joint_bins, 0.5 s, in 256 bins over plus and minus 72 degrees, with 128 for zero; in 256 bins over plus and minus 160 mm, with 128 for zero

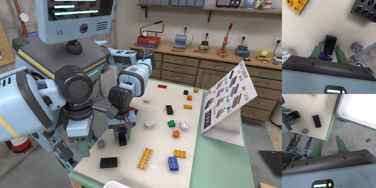R joints 151 65 -99 120 -68 101 27, 399 -310 186, 0 0 -100, 49 -87 0, 44. L joints 127 -4 -98 90 -81 82 37, 406 -109 36, 0 0 -100, -83 -56 0, 44. Torso joints 389. Base. Camera 661 -563 571, -30 80 -52, 93 37 3

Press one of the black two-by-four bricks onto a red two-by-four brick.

128 128 128 128 128 128 128 103 127 128 127 128 127 127 128 103 128 128 128 128
